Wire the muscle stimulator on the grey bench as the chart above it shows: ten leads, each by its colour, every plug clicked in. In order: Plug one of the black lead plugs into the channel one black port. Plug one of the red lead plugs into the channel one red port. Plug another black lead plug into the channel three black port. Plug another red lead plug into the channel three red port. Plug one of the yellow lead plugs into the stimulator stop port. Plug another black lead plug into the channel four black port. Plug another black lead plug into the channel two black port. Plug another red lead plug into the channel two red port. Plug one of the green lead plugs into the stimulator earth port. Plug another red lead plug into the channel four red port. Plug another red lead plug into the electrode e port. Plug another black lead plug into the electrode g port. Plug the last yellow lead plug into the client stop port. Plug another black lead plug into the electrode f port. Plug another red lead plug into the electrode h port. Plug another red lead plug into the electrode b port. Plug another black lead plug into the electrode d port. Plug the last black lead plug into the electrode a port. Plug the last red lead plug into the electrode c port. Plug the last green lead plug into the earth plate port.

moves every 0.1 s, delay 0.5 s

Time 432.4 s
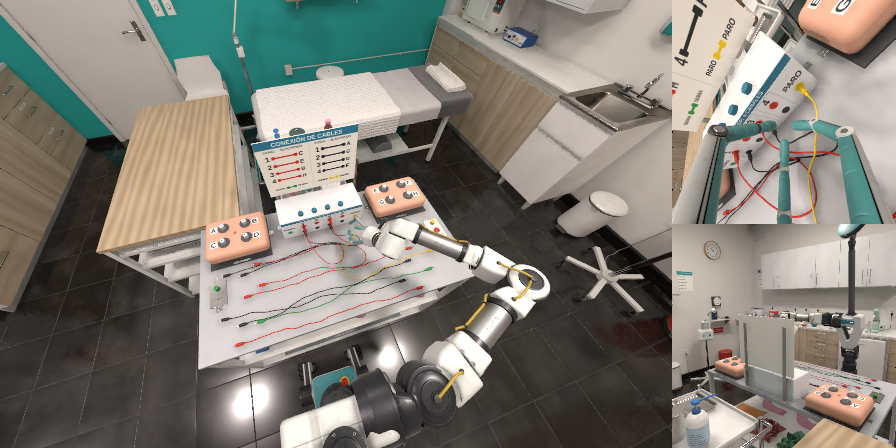C557 R510717379455563564536578449026t500480699i517510700m484510700e622657295

R449498450500478500500
R449500451500478500500
R448502451500478500500
R447504451500477500500e472499527
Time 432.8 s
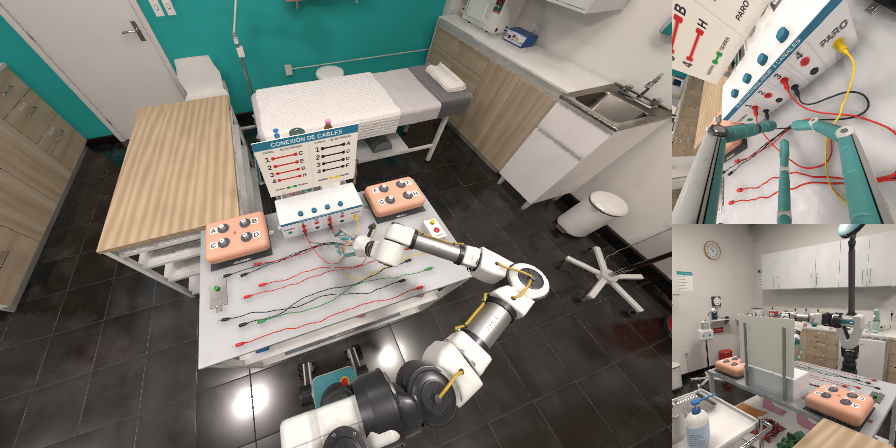C557 R494715361441563550548577459026t500480699i517510700m484510700e620656297

R447506452500477500500e468498529
R447507452500478500500
R447509452499478500500
R447511453499478500500
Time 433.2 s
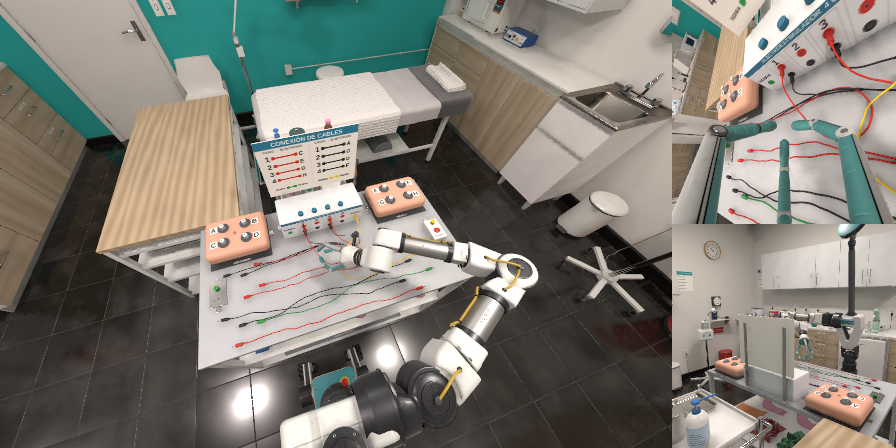C557 R477715344431563535557577472026t500480699i517510700m484510700e613654305

R447512454500478500500e453509529
R447514454500478500500e449511528
R447516454500478500500e446514526
R447519454500479500500
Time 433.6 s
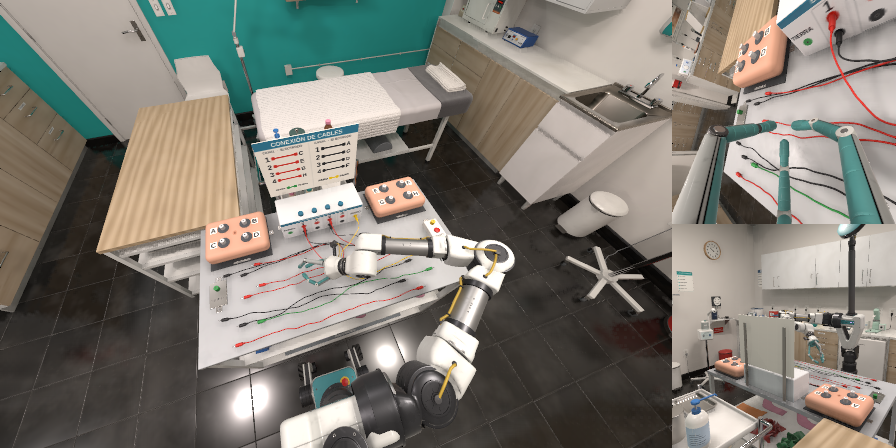C557 R460717327425564516563577488026t500480699i517510700m484510700e601654315

R448520456500480500500
R452521458500483500500
R456522462500486501500
R462521467500491501500e455518508
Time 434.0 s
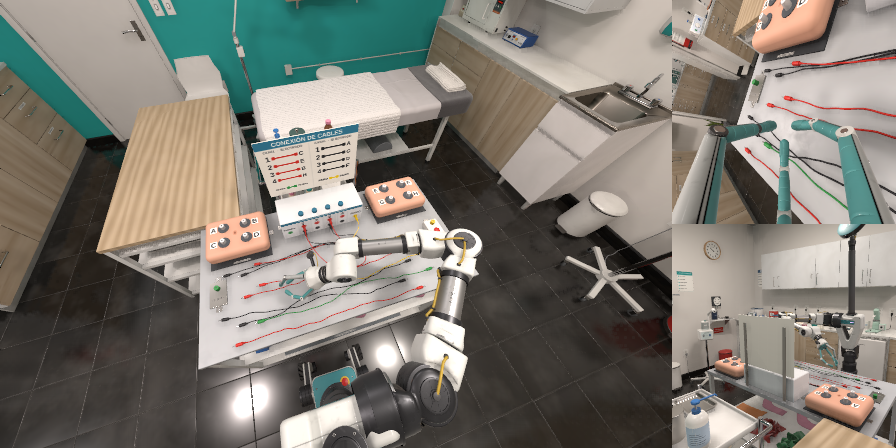C557 R443722312424564497564576503026t500480699i517510700m484510700e584657325

R469519472500495501500e462510506
R477515478e471506504
R485510484500499500500e481505502
R491505491e491503501
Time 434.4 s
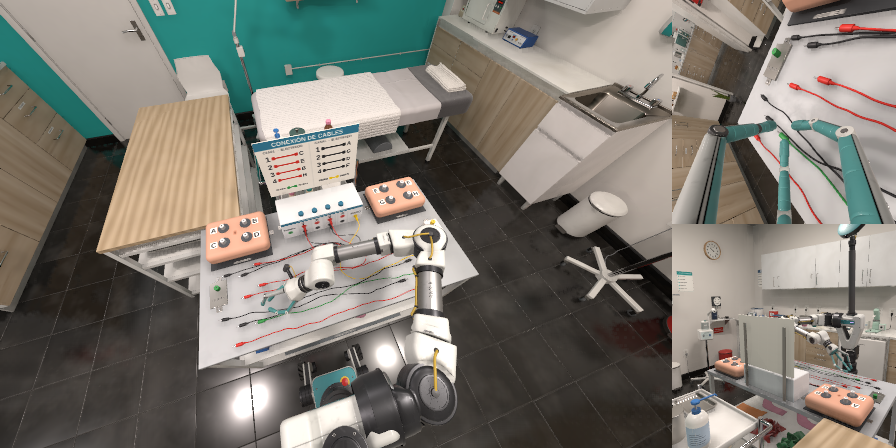C557 R427729297426565481563576516026t500480699i517510700m484510700e565664331

hold
hold
hold
hold
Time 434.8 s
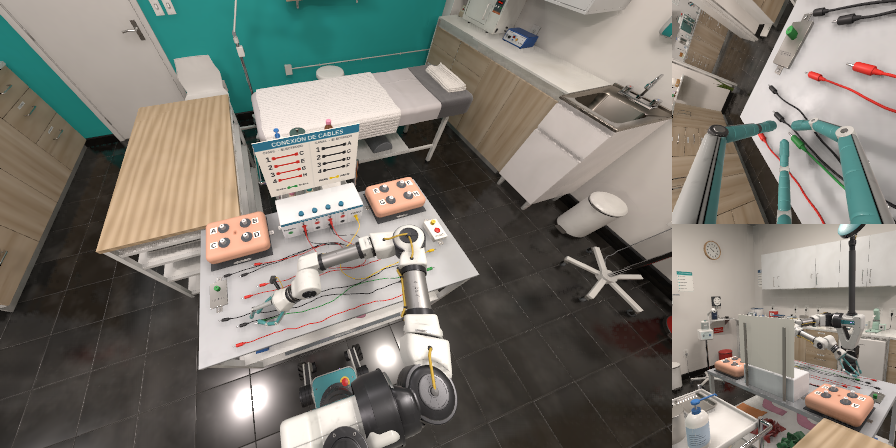C557 R419735289427564477561577519026t500480699i517510700m484510700e554666333

Rt500497500i496498500m504497500
hold
Rt500498500i496497500m504497500
Ri497498500
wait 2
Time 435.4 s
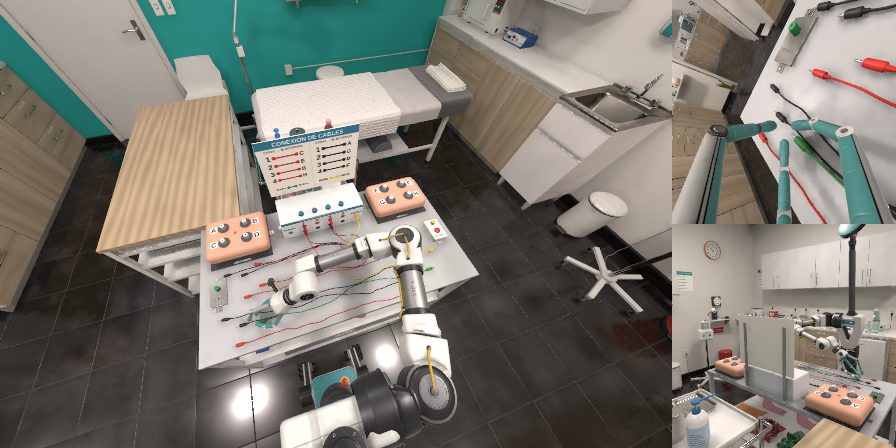C557 R418736289427564477561577519026t500480699i517510700m484510700e552666333

hold
hold
hold
R495501497
R490504496
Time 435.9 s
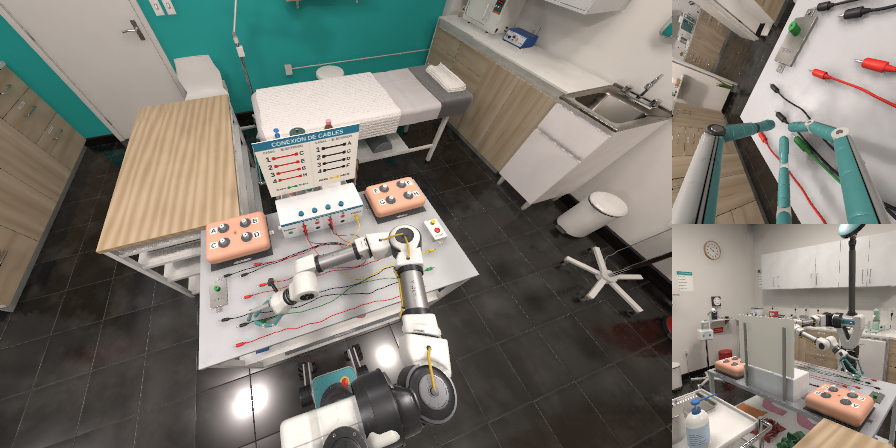C557 R418736289427564477561577519020t500478699i511506699m488507700e552666333

R482507494500499500500
R477509492
R476510492500498500500
R479511492
R486511495
R492510496
R497509498
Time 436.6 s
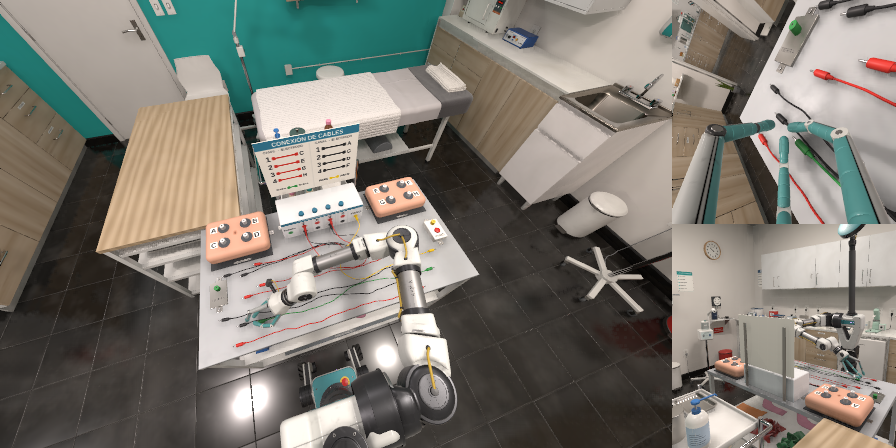C557 R415737288427564477561577519020t500478699i511506699m488507700e547668333

R498507498
hold
hold
hold
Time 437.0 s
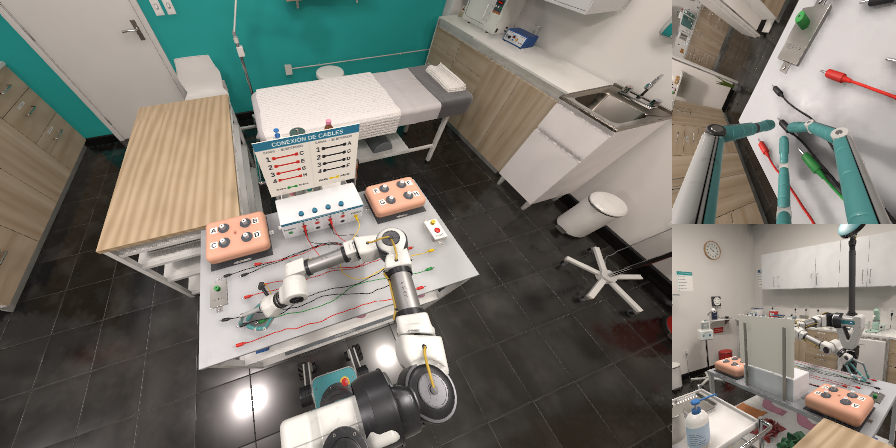C557 R409741286427564476561577520020t500478699i511506699m488507700e542671333

Ri497498501m503499501
hold
Ri497499501m504500501
Ri495498499m505500500
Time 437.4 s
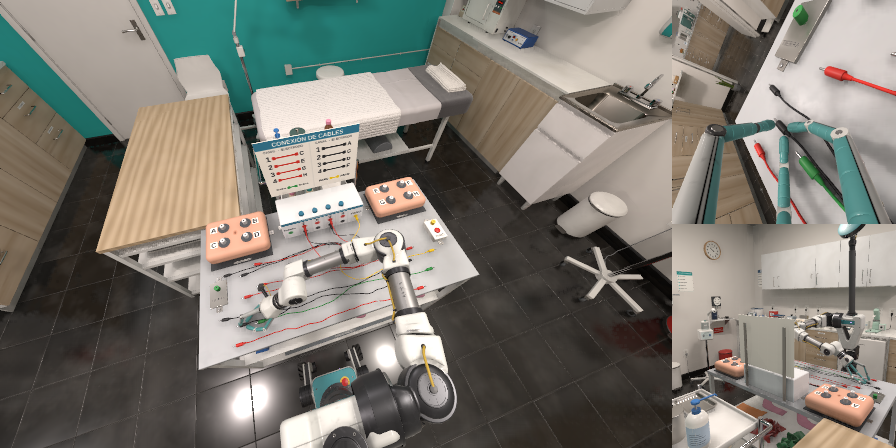C557 R408743286427564476561577520020t500478699i511506699m488506699e541672333

Ri494497498m506500499
Ri492497497m507499498
Ri492498497m509499497
Ri492499497
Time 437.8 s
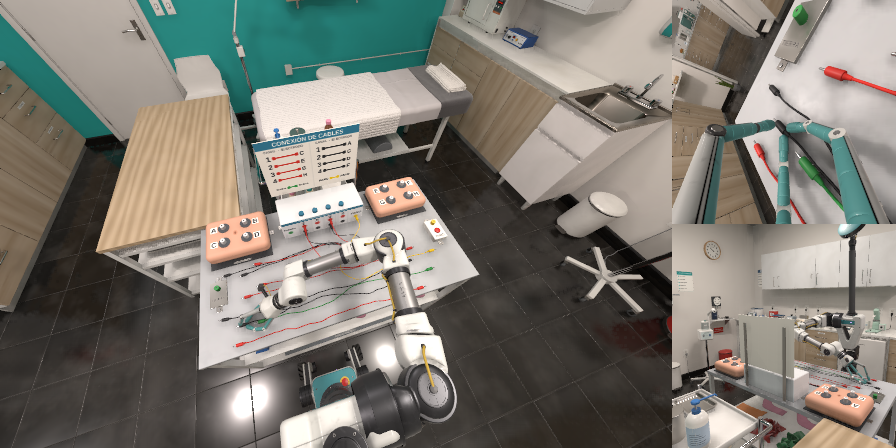C557 R408743286427564476561577520017t500478699i509505701m490505700e541672333

Ri491500497
Ri491501497m509499497
hold
hold
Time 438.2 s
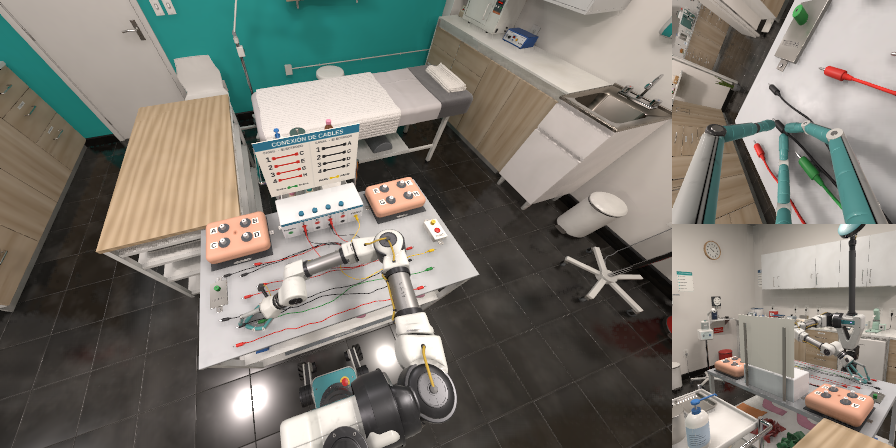C557 R408743286427564476561577520014t500478699i507503700m491505701e541672333

R500498498
R500495499
R501489505
R503483513
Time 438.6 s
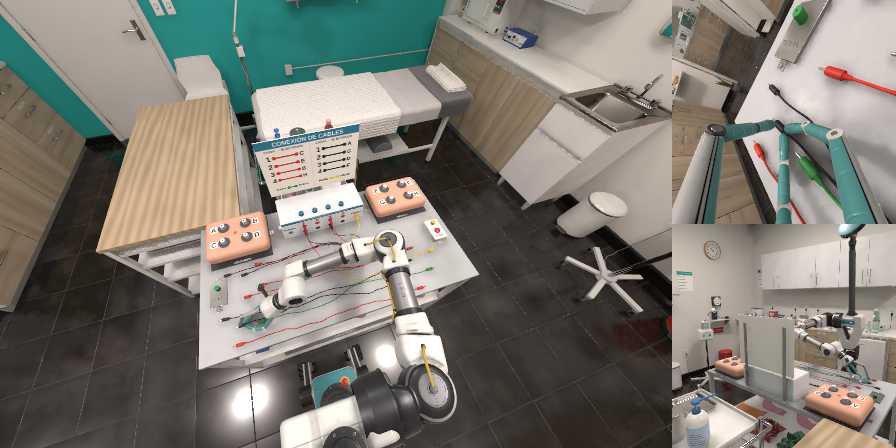C557 R408743286427564476561577520014t500478699i507504700m492505700e541672333

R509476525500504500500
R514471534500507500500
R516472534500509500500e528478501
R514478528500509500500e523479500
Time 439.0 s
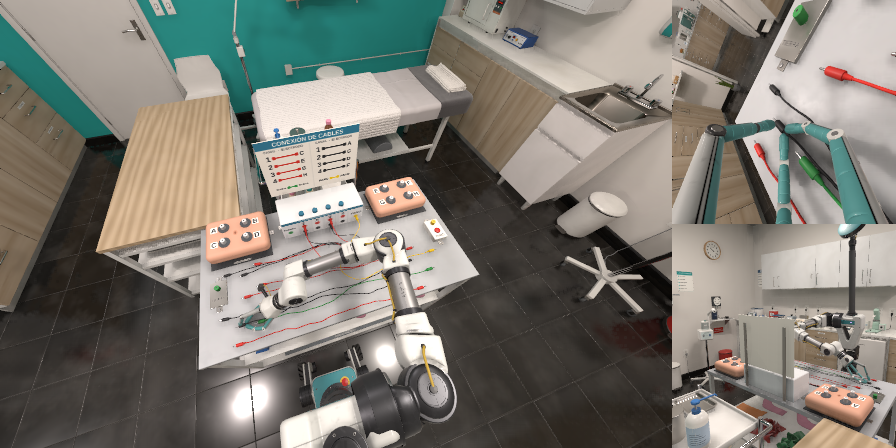C557 R408742286427564476561577520014t500478699i507504700m492505700e542672333

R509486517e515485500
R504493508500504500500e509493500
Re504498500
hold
